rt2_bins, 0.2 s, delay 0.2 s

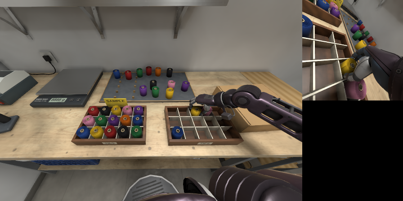R 363 -325 60, 9 1 -100, 86 50 9, 41, tips 12 12 104, 20 66 105, 5 66 106, -8 36 47, -18 35 43. Base. Camera 126 -25 461, 66 -18 -73, -27 -96 0

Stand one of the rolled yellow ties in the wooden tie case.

0 128 128 141 128 128 126 80 128 127 128 128 131 128 128 132 128 128 128 131 128 127 129 128 128 128
